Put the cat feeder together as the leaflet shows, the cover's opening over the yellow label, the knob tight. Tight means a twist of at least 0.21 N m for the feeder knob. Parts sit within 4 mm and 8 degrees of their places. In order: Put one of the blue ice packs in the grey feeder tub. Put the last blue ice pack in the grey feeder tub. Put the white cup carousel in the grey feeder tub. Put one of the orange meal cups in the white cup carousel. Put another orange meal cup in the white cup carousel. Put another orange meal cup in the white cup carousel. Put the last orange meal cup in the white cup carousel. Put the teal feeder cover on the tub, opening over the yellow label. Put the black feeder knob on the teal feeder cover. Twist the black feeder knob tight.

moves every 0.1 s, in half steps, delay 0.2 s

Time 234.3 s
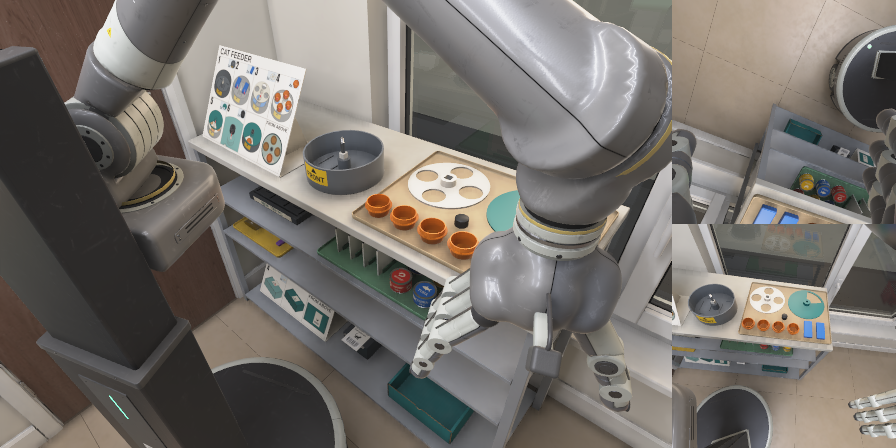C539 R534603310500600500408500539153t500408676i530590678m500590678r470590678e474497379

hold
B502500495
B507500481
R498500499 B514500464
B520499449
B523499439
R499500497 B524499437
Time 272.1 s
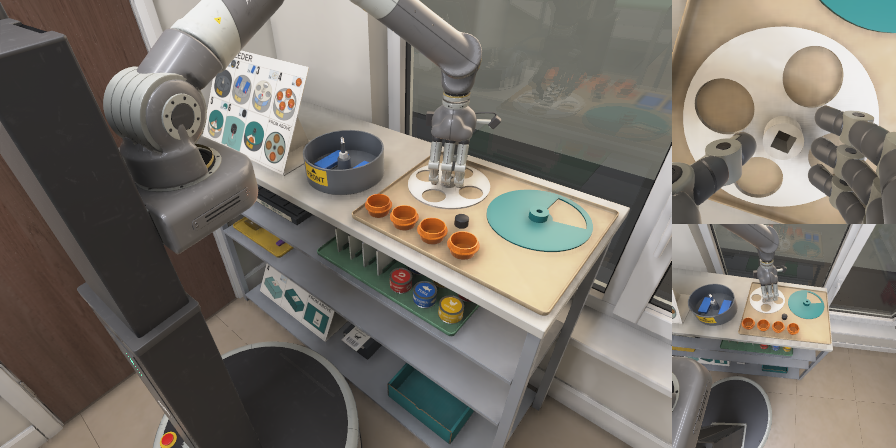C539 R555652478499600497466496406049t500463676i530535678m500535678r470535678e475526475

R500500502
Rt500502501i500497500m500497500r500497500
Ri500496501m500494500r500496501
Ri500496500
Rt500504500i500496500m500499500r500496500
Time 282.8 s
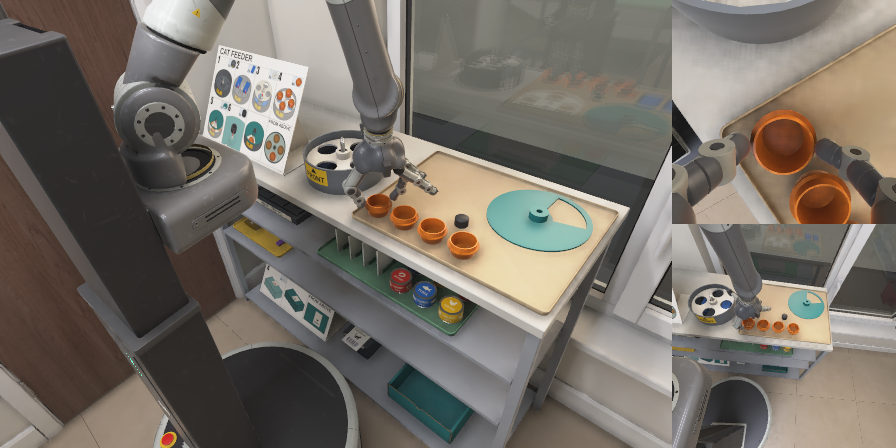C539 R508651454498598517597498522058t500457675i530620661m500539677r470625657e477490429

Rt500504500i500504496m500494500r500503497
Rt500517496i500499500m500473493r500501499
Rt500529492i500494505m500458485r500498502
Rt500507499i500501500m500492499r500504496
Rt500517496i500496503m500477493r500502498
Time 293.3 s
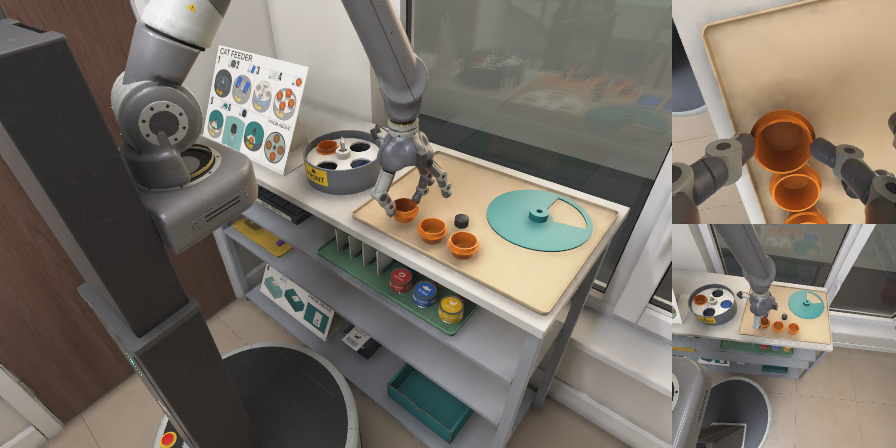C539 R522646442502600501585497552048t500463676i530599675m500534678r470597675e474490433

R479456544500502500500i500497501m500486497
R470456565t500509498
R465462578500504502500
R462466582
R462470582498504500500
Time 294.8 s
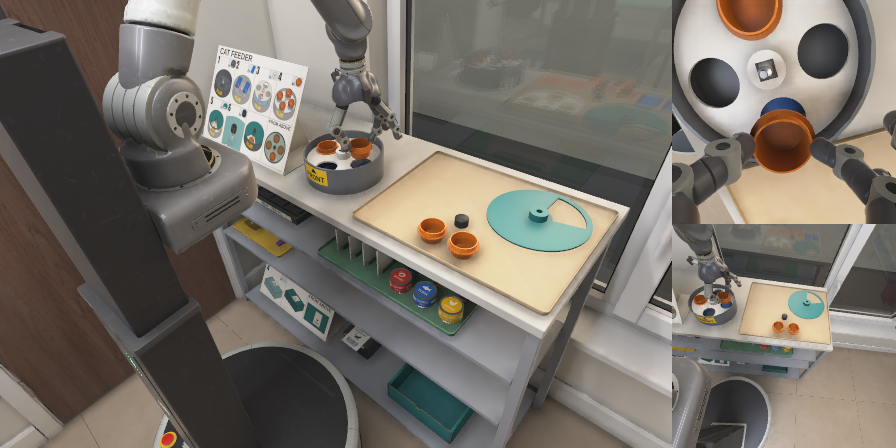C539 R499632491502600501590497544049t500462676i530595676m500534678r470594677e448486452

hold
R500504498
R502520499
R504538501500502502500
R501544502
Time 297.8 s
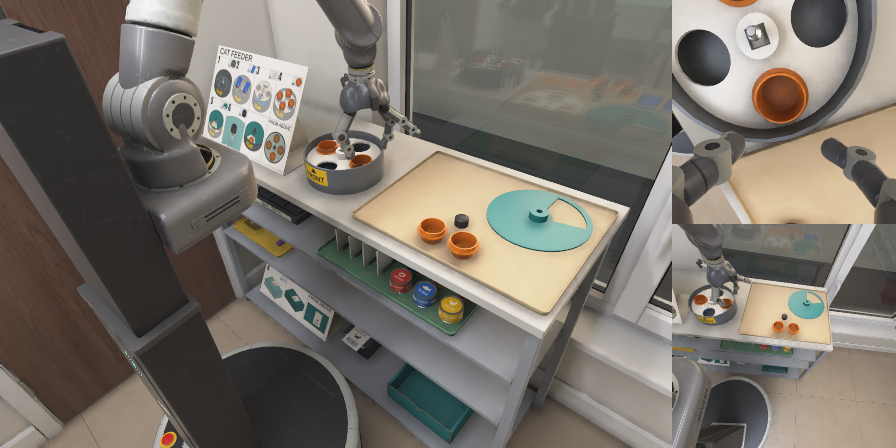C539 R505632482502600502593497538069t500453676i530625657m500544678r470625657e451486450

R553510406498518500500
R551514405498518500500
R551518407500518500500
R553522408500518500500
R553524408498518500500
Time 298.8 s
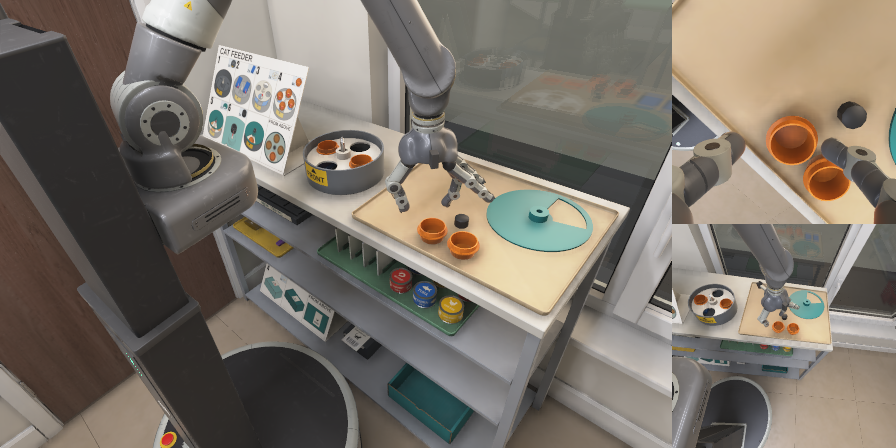C539 R533641432502600501600498504069t500453676i530625657m500544678r470625657e474491433

hold
hold
R500500500498500500500
hold
hold
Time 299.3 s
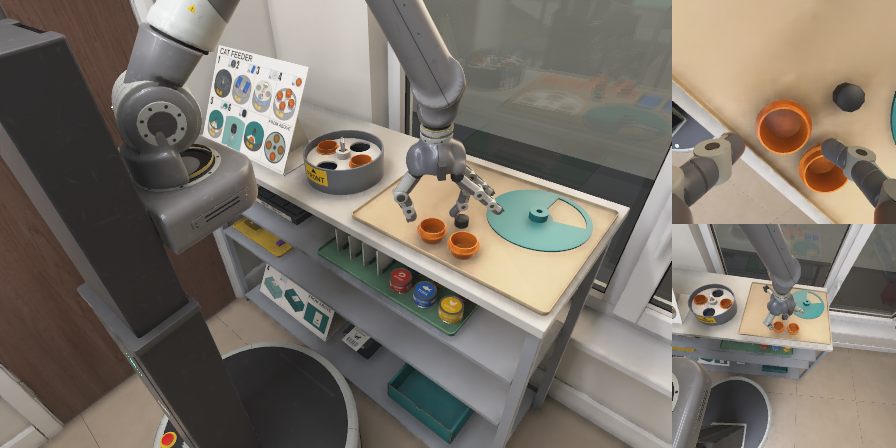C539 R536644428502600501600498501069t500453676i530625657m500544678r470625657e479493431

R500518502
R500534502500498500500t500504500m500497500
R501536502t500507500i500499501m500489499r500498502
R500528500t500503500i500500499m500497500r500500499
R498516500t500509499i500499501m500487498r500498501
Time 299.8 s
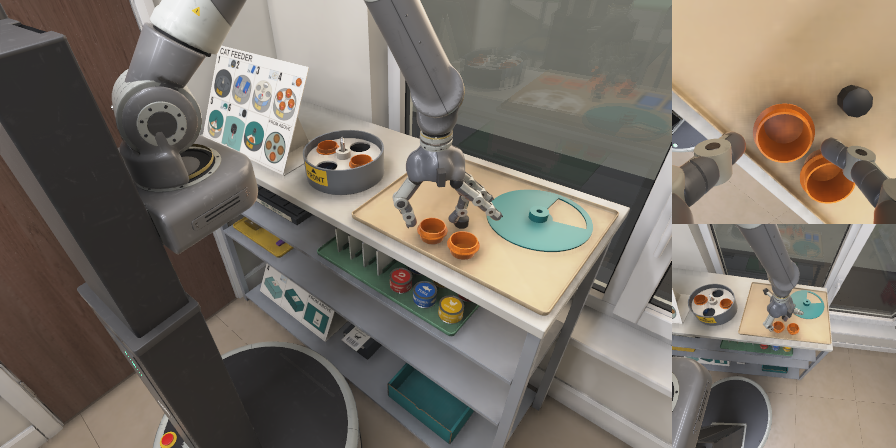C539 R536648428502600500600498502068t500453676i530625657m500544678r470625657e481495432

Rt500499500i500501499m500503500r500501499
Rt500499500r500503497
Rt500504500i500499501m500494500
Rt500517497i500497502m500473494r500500499
Rt500529492i500494505m500458485r500497503
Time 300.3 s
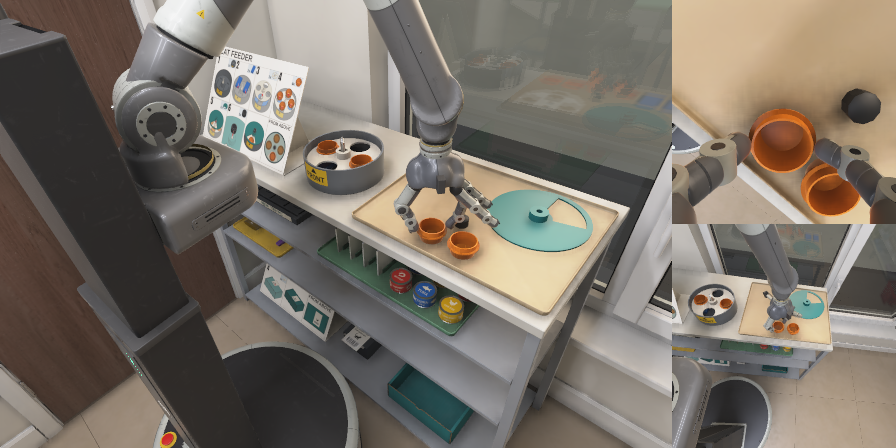C539 R536651428502600500600498502057t500458675i530624657m500538677r470621660e484498432

Rt500506499i500501499m500493499r500504496
Rt500516496i500497503m500479493r500503497
Rt500521494i500493505m500470489r500498502
R500498500t500518495i500492506m500473491r500492506
R500492500t500518496i500492506m500475492
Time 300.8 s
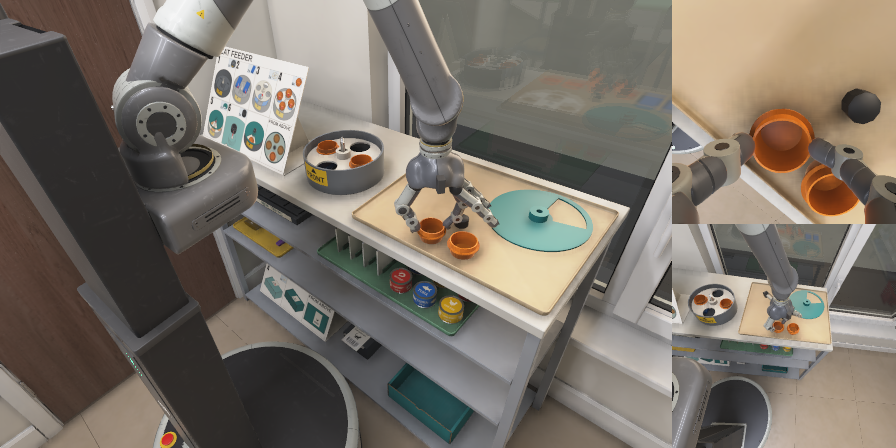C539 R536651428502600500600498502048t500462675i530621661m500532677r470620660e484498432

R500482500t500516496i500497502m500477493r500492506
R500476500t500515497m500479494r500492505
R500474498t500514497i500501500m500480494r500492505
R500484500t500513497m500481495r500492505
R500494500m500482495r500492504
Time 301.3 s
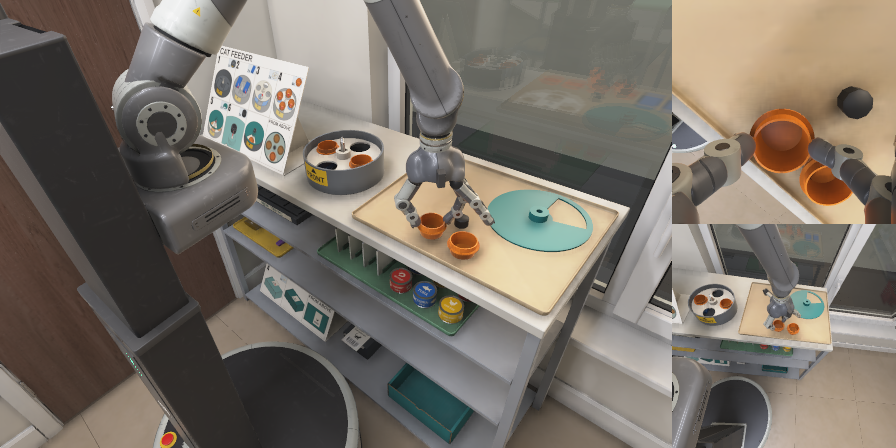C539 R536647428502600500600498502047t500462675i530606671m500532677r470608669e481495432

Rt500513498i500499500
Ri500496502
R498498501500502500500t500512498i500495503r500495502
R489484514500506500500i500494503m500483496
R475468529500514500500m500484496
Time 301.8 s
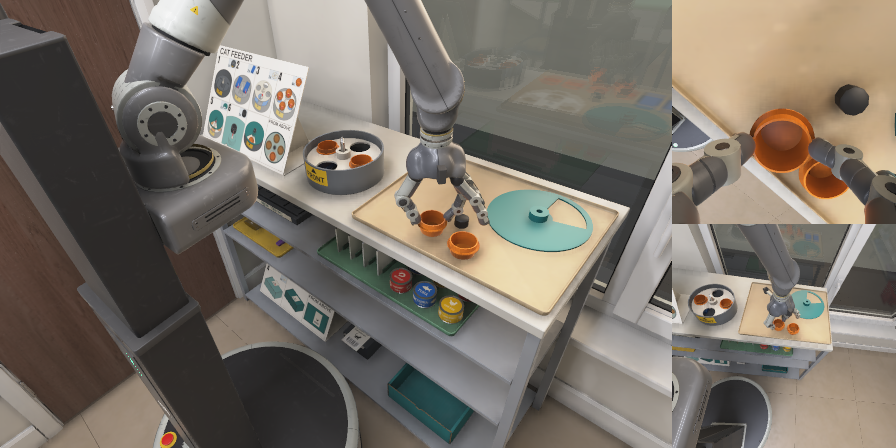C539 R536646428502600500600498502048t500462676i530606671m500532677r470599674e480494432

R456460547500524500500t500511497r500498501
R440462564500532500500t500511498i500496502m500485496
R434468573500536500500t500510498i500496502
R431472574500538502500m500486497e425480546
R431476574500538502500
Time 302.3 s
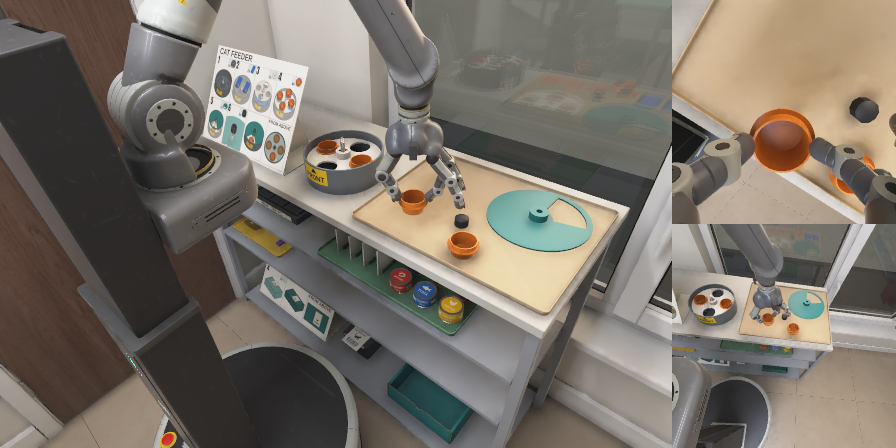C539 R525637440503600500598497481048t500462676i530599675m500533678r470595676e468488437

R431478576500536502500i500498500
R431480576500536502500
R431484576500538502500t500509498i500499500
R428486578500540500500m500486496
R428488578500538500500
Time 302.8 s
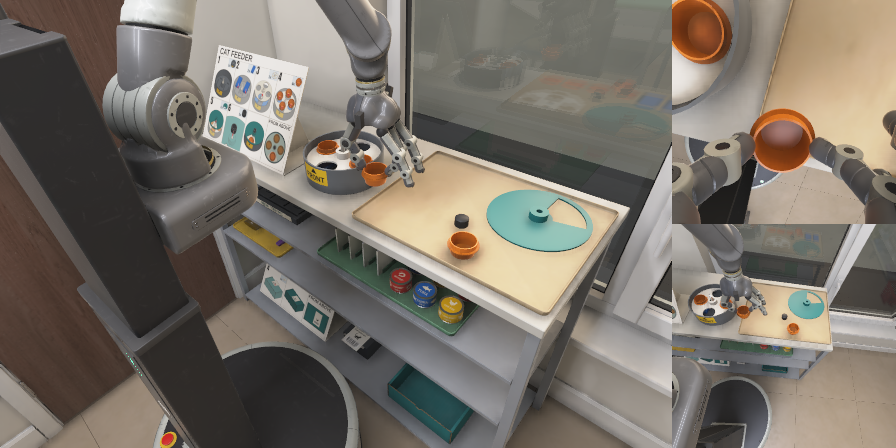C539 R505631461502600499585498447048t500462676i530594676m500533678r470594676e448483447

R429490576500538500500m500487497
R431494576500538502500
R431500574500538502500
R437508567500534500500
R453516551500526500500
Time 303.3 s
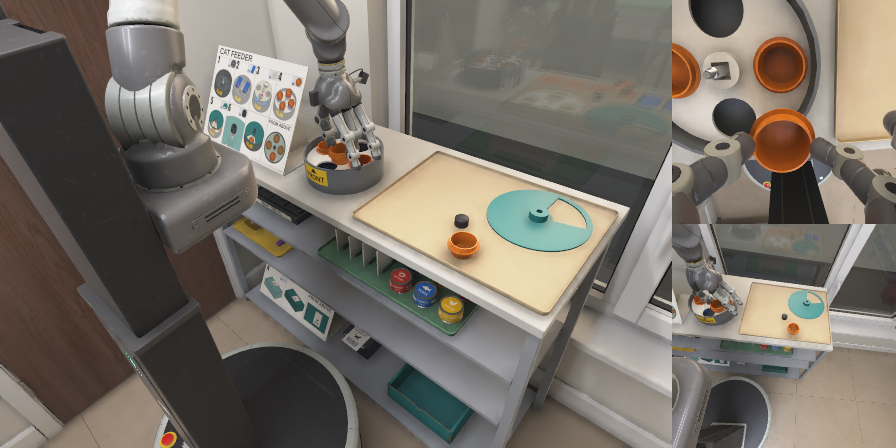C539 R486628482501600498559498419048t500462676i530595676m500533678r470594676e430483454

R472522530500516500500
R489516514
hold
R500498500502500500500
hold
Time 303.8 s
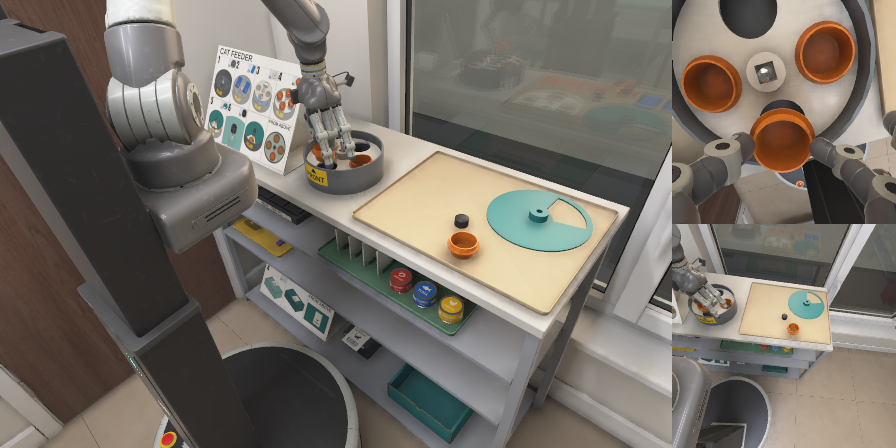C539 R476632492502600497544497410048t500462676i530595676m500533678r470594676e421487461

hold
hold
R501522496
R503542497
R502544499
R500536500
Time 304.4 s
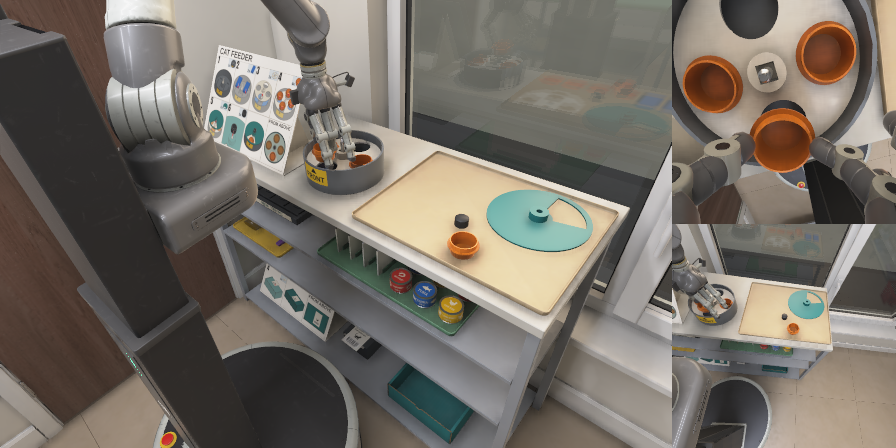C539 R476634492501600498544497410048t500462676i530595676m500533678r470594676e422487462

R499528498502500500500
R500522498t500507499m500490498
Rt500502499m500496499
R500502500t500499500m500501500
Rt500498500m500502500
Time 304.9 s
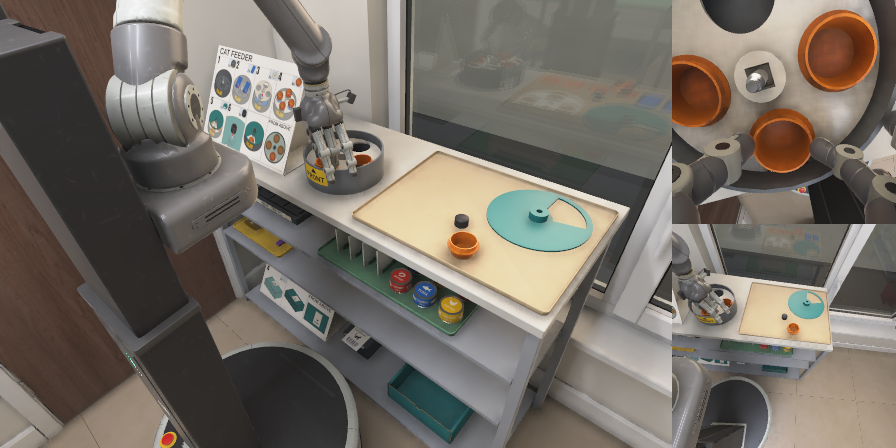C539 R477643491501600498544498410049t500462676i530595676m500534678r470594676e427492468

Rt500497500m500503500
Rt500496500m500504500
Rt500495500i500511494m500506500r500514492
Rt500498500i500514492m500504500r500520489
Ri500522487r500520488
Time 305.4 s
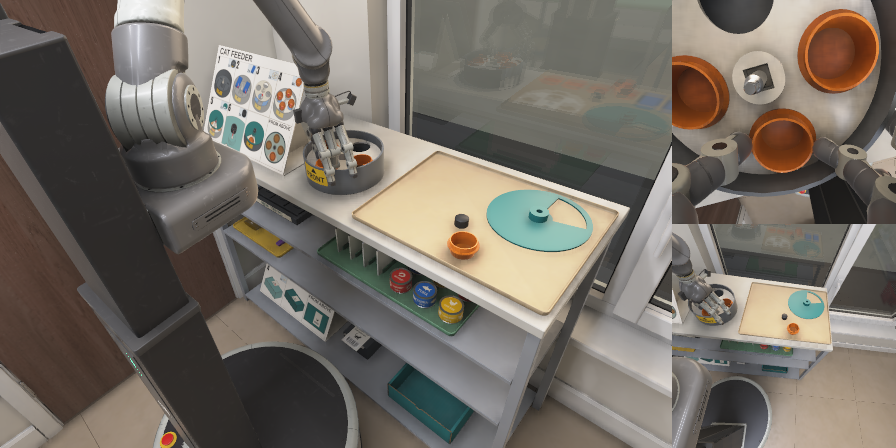C539 R477644491501600498544498410056t500459676i530595676m500537678r470594676e427492468

Ri500519487r500517488
Ri500515489r500512491
hold
Rr500504497
Ri500502498r500501499
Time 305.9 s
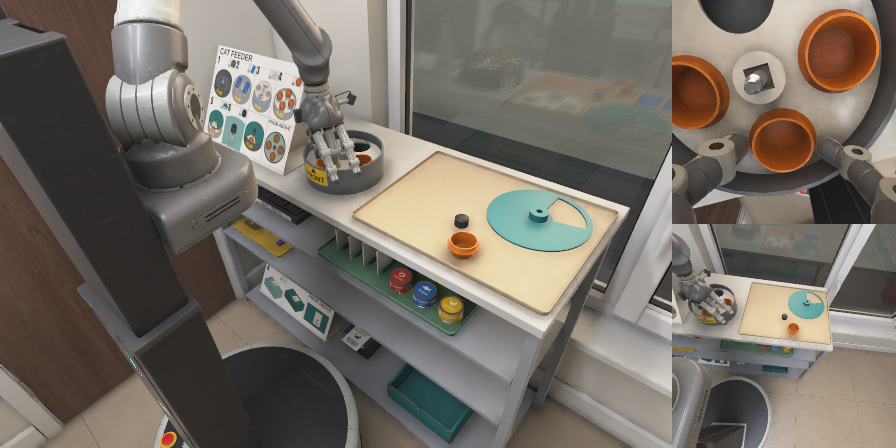C539 R477644491501600498544498410061t500456676i530620661m500541678r470620660e427492468

hold
R500496500
R502476499r500502498
R508458492t500497500m500504500
R531460466500498500500
R555472441498496500500t500497500
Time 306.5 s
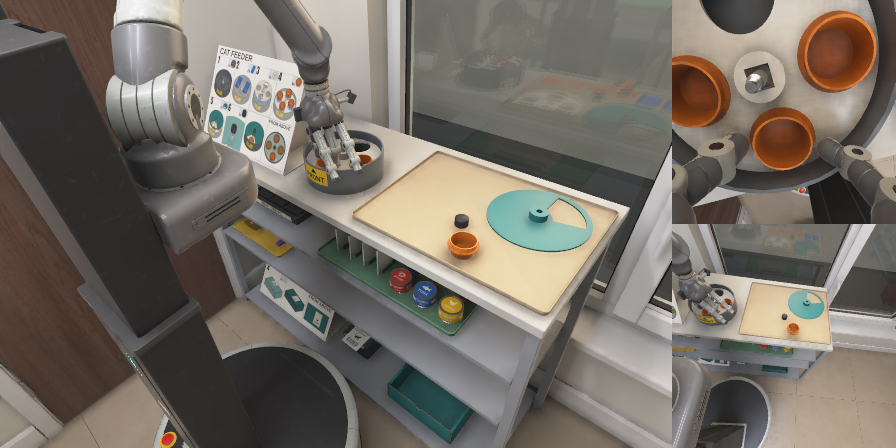C539 R477642491501600498544498410061t500456676i530624657m500541678r470623659e426491467

R568486430500494502500
R571494426500494502500
R571498424498496500500
R571502424498496500500
R571504426500494500500
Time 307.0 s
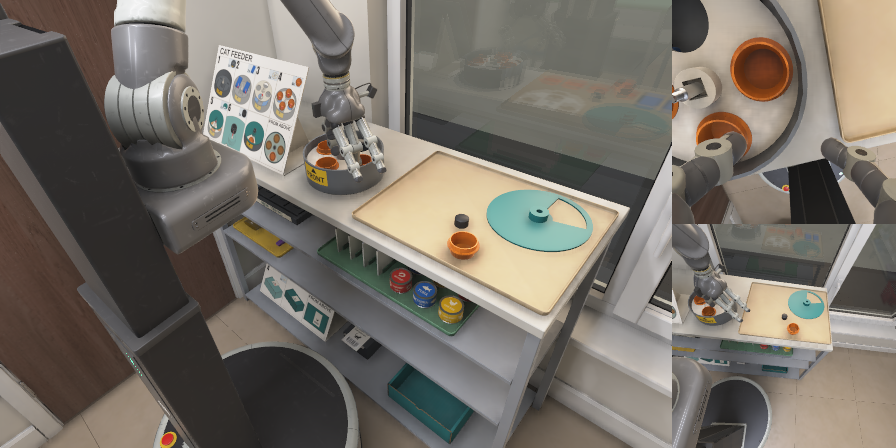C539 R491635476500600498548498412068t500454676i530624657m500544678r470623659e435486459

R571504426500494498500
R571504424500496498500
R569506424498496500500
R569510426498496500500
R570510428500496500500
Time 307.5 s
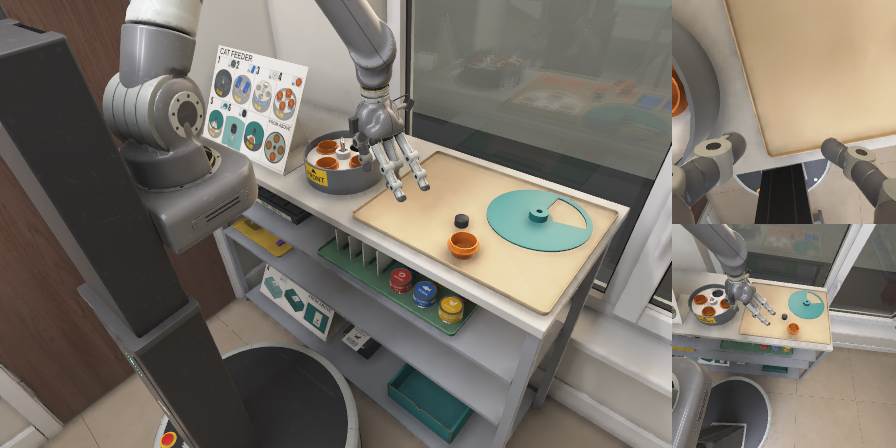C539 R511636456501600499552498415068t500454676i530624657m500544678r470623659e451487453

R571508426500494498500
R569510424500494498500
R569512426500496500500
R569512426498496500500
R568514428499496498500
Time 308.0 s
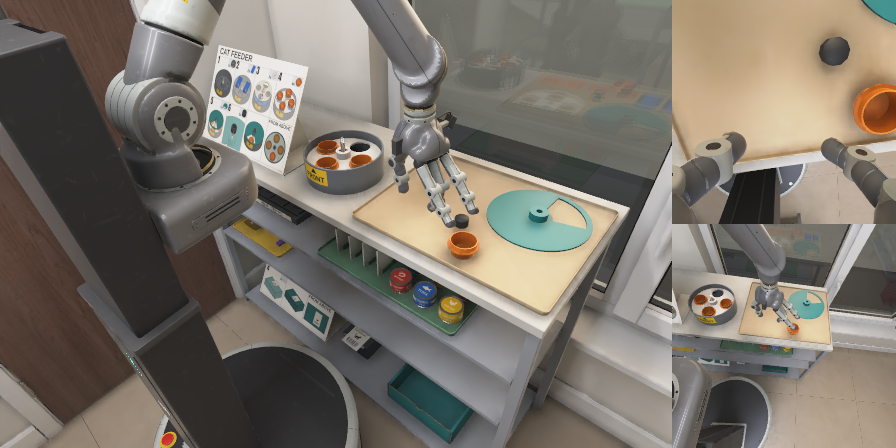C539 R530638435501600499557498418068t500454676i530624657m500544678r470623659e469492446

R563516435500496498500
R547516449500496498500
R531514466
R514506485
R505500497
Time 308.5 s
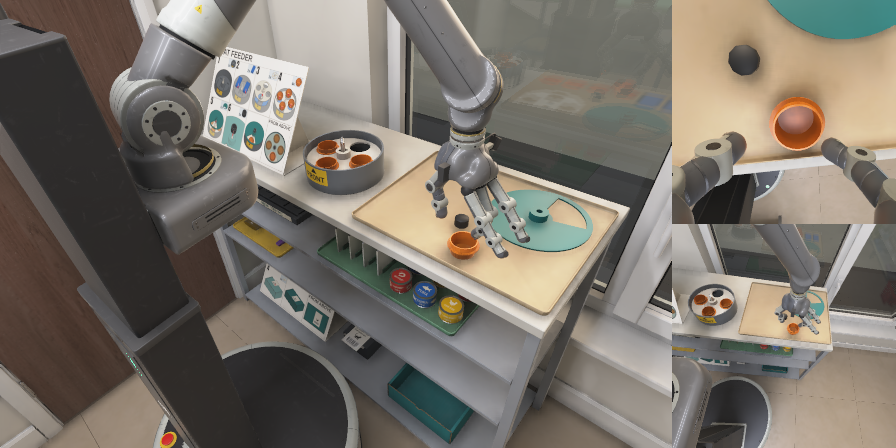C539 R548643417501600498560498420068t500454676i530624657m500544678r470623659e484500438

hold
R500500500
R500504500
R500518500
R500534500t500503500m500497500r500502498
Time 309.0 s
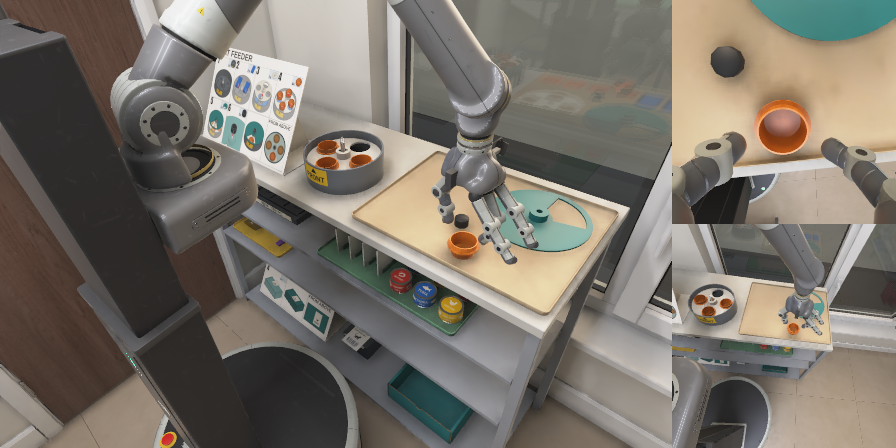C539 R550644415501600498560498420068t500454676i530624657m500544678r470623659e485502437

R498536500t500506500i500498502m500490499r500501499
R498528501t500503500i500501500m500497500r500502498
R498516500t500509499i500498502m500488498r500501499
R500504500t500499500i500501500m500503500r500504496
hold
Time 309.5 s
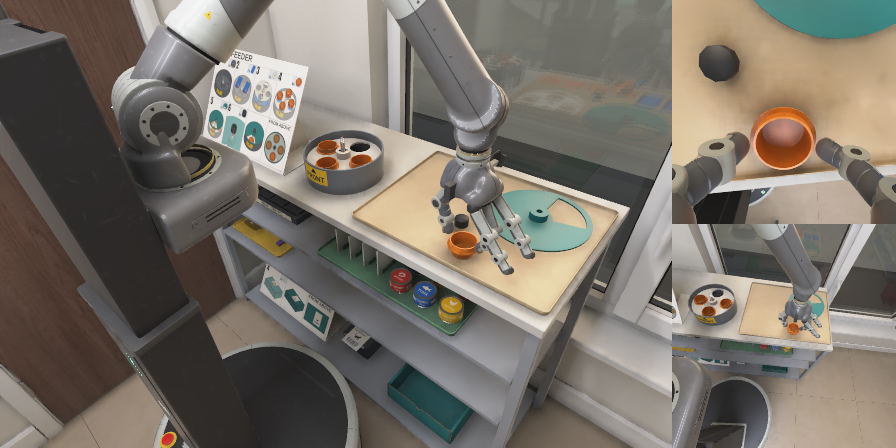C539 R550650415501600498560498420060t500457676i530624657m500539678r470622660e489506437

Rt500504500m500494500r500503497
Rt500518497i500495504m500473494r500499500
Rt500529492i500493506m500458485r500496503
Rt500505499i500501500m500494499r500504496
Rt500515496i500498502m500479494r500504497
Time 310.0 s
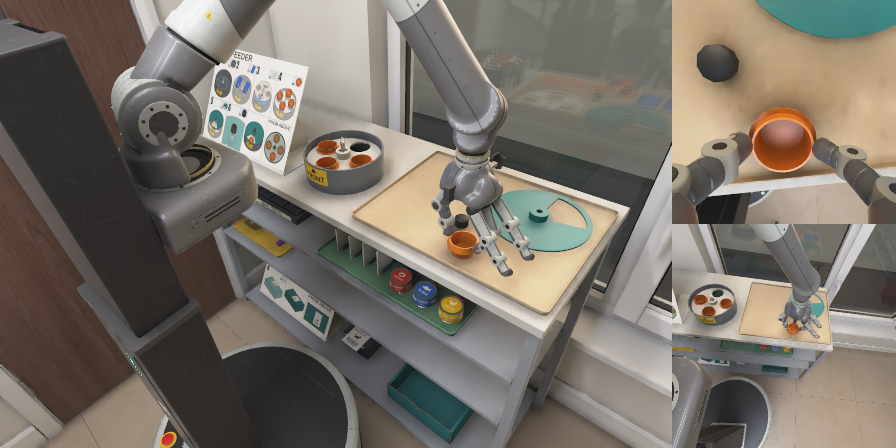C539 R550652415501600498560498420050t500461676i530623658m500534677r470620661e489506437

Rt500521494i500492506m500469489r500501499
Rt500519495i500492506m500471490r500496503
R500492500i500492506m500472491r500493505
R500482500t500517496i500492505m500475493r500492506
R500474500t500516497i500492505m500478494r500492505
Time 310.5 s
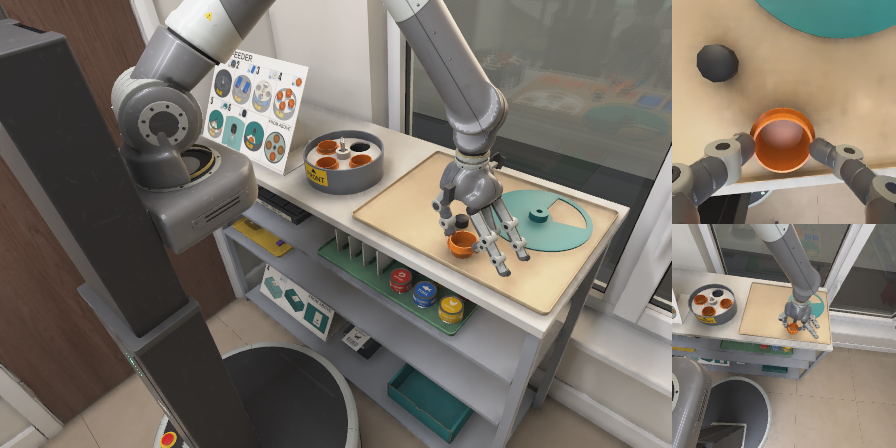C539 R550652415501600498560498420047t500462675i530615665m500533677r470616664e489506437

R500474500t500514497i500492505m500479494r500494504
R500484500t500513497i500492505m500480494r500497502
Rt500512497i500492505m500482495r500496502
Rt500511498i500494503m500483496r500497502
hold
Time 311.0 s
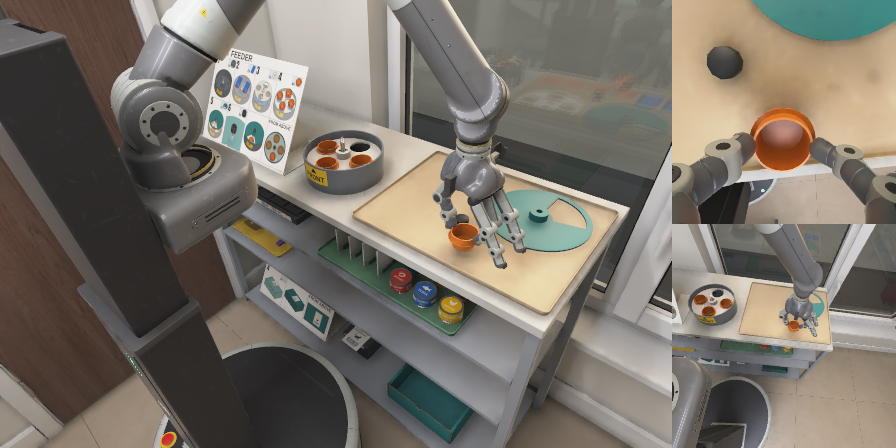C539 R550646415502600498560498420047t500463675i530604672m500533678r470607671e487503437

R499496504m500484496r500497501
R492484517500498500500t500510498i500498501r500499500
R482472535500494500500i500497501m500485496
R469466561500492500500r500497501
R461466579500490500500
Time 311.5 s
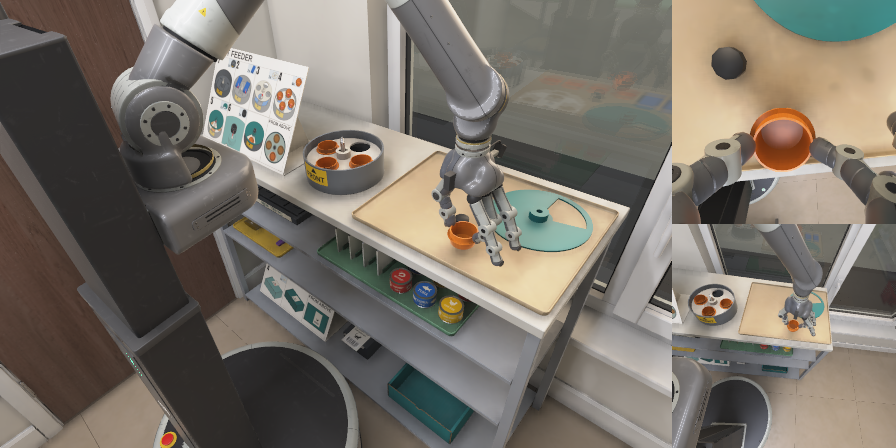C539 R549645416501600498561498421048t500462676i530598675m500533678r470601674e485502438

R456470590498488501500r500495502
R454476592498488501500r500495502
R454480592500488502500
R454480592502488500500
R454482592502490500500
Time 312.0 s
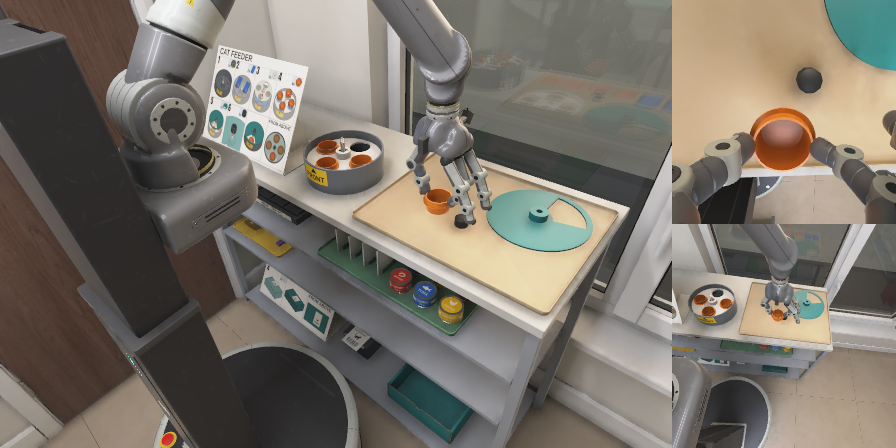C539 R538636438502600498568497427048t500462676i530595676m500534678r470597675e471494446

R453484594500490502500
R455486594500488502500
R455486594500488500500
R453486594500488500500
R451488593502488500500e458502529
